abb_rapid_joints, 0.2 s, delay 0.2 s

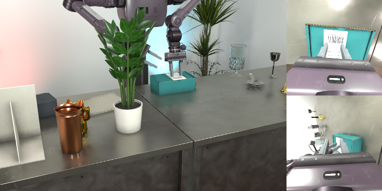R joints 96 58 -124 93 -8 35 -28, 560 -137 191, 21 84 -50, -2 -51 -86, 36. L joints 102 8 -126 95 -54 -2 -7, 483 16 88, 19 -1 -98, -5 -100 0, 42. Torso joints 872. Base. Camera 1971 -788 603, -87 35 -36, 38 92 -1
T_ROB_R: MoveAbsJ [96.0,57.5,-123.8,93.5,-7.6,34.9,-27.6], vmax, fine, tool0;
T_ROB_R: g_MoveTo 36.0;
T_ROB_L: MoveAbsJ [102.4,7.9,-125.8,95.1,-53.8,-1.9,-6.5], vmax, fine, tool0;
T_ROB_L: g_MoveTo 42.3;
Set_torso [871.5];
Set_base [0.0,0.0,0.0];

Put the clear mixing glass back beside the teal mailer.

T_ROB_R: MoveAbsJ [96.1,57.6,-123.8,93.5,-7.7,35.0,-27.5], vmax, fine, tool0;
T_ROB_L: MoveAbsJ [102.1,6.8,-123.5,85.3,-57.0,7.8,-13.5], vmax, fine, tool0;
Set_torso [870.4];
Set_base [0.1,0.0,0.0];
